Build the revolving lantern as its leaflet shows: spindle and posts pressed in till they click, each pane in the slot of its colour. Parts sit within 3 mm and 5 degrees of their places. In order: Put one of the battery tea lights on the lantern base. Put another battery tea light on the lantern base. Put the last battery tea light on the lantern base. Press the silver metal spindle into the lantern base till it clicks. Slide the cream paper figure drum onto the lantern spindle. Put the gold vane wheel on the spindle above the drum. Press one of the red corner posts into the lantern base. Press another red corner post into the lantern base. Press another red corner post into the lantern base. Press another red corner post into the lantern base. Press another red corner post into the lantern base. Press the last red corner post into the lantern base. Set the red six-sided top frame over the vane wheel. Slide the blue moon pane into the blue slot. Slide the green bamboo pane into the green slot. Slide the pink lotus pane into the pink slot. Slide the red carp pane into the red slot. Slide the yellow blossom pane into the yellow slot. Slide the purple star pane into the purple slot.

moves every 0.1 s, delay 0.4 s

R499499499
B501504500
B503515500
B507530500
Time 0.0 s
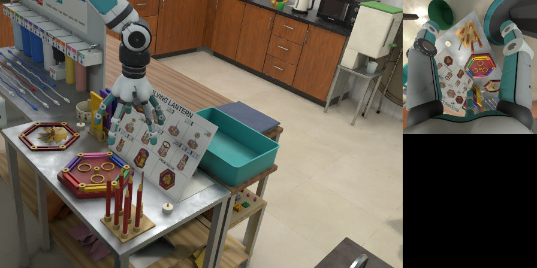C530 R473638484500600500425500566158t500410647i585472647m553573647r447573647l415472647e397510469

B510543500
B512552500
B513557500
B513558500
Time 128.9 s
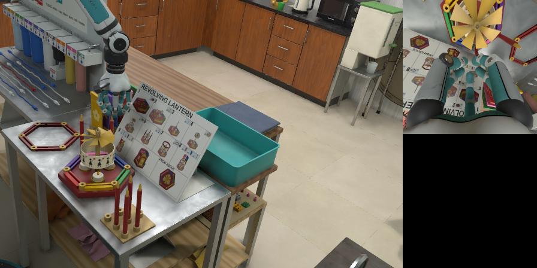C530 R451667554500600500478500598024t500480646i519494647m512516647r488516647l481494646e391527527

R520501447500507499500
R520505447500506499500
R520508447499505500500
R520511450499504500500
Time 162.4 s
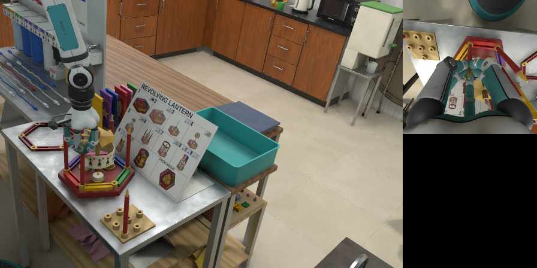C530 R433683516501600499507501600007t500488646i511496646m507509646r493509646l488496646e395526510

R499505500
R499503500
R499501500
R499500500
hold
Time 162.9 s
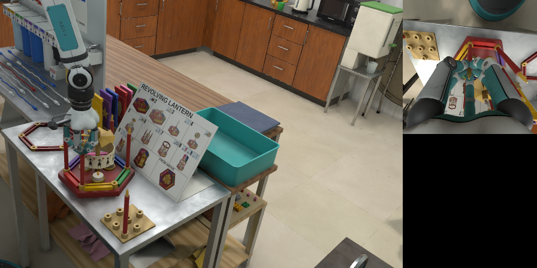C530 R433683516501600499507501600007t500488646i511496646m507509646r493509646l488496645e395526510

hold
Rt500511494i484505490m490487490r510486490l516505491
R500500500t500503499i496501498m498497498r503497498l504501498
Rt500499500i501500500m500501500r500501500l500500499
Rl500500499
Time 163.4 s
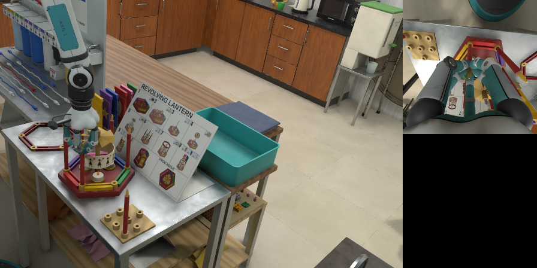C530 R433683516500600499507501600009t500487646i512496646m507509646r493510646l488496646e394526510

Rt500500499i500500499m500500499r500500499l499500499
Rt500500499i500500499m500500499r499500499
Rt500497499i503499499m502503499r498503499l497499500
Rt500494500i506498500m504506500r496506500l495498501
Rt500494500r497505501
Rt500498501m502503501l497499501
Rm501501501
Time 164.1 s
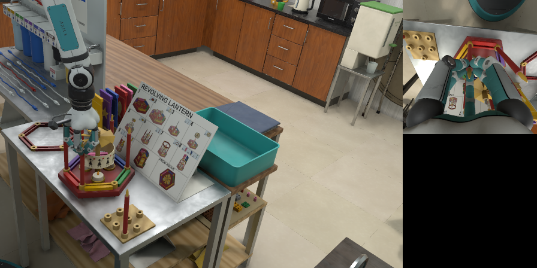C530 R433683516500600499507501600013t500484646i514495646m508511646r491511646l485495645e395526510

hold
hold
hold
R499498499
R499494499
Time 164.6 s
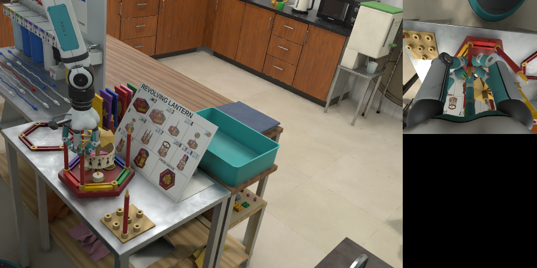C530 R433683516500600499507501600024t500480647i519494646m512516647r489516647l481494647e395526510

R499489499
R499482500
R499476499
R501475497
R506478493
R514482486
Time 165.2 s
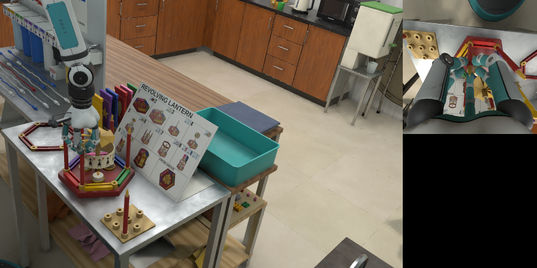C530 R433680516500600499507501600024t500480647i519494646m512516647r489516647l481494647e391523509

R523485478
R530489470
R535492465
R536496463500501500500
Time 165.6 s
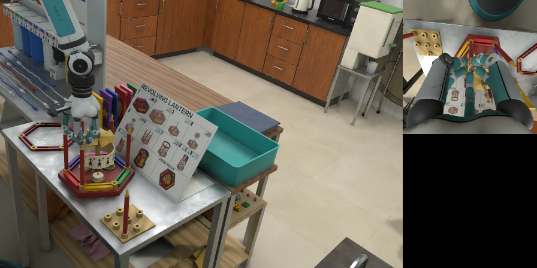C530 R434670514501600499507501600024t500480647i519494646m512516647r489516647l481494647e385518507

R536499463
R536504463
R535507464
R532510466
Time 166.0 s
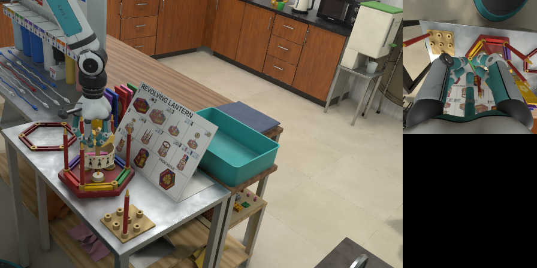C530 R447666501500600500508500600024t500480647i519494646m512516647r489516647l481494647e389521499

R528512469500501499500
R524512474
R519510478
R515508483
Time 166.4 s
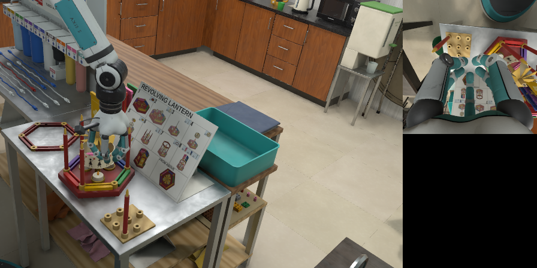C530 R462668485500600500508500600024t500480647i519494646m512516647r489516647l481494647e398529492

R511506487
R506503492
R503501496
R500500498
